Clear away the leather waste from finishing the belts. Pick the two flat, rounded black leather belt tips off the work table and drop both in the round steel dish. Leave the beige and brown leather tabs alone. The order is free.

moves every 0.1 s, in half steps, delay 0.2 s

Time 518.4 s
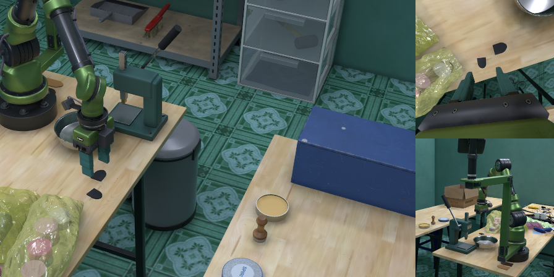C539 R445785560500600501553499585050e412679610

R494546499497508500500
R499526498
R500510500500502500500
hold
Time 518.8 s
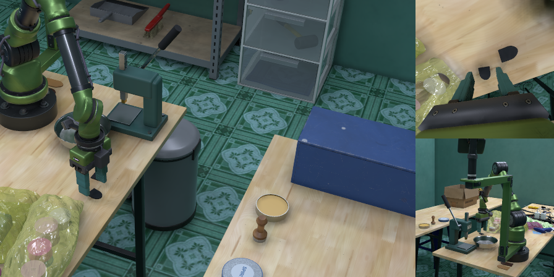C539 R444796559500600499557500582050e416682605

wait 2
R502502499
R503506498
R504510499
R503510500
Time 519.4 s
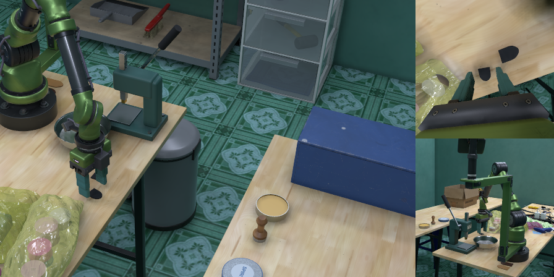C539 R444796559500600500558500582050e416683604

R500510500
R500510500
R500512500
R500512500
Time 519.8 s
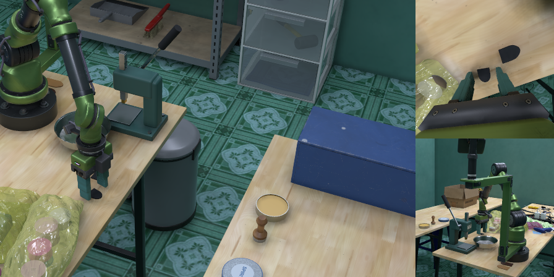C539 R445799559500600500558500582050e417684603

R500512500
R500500500
hold
hold
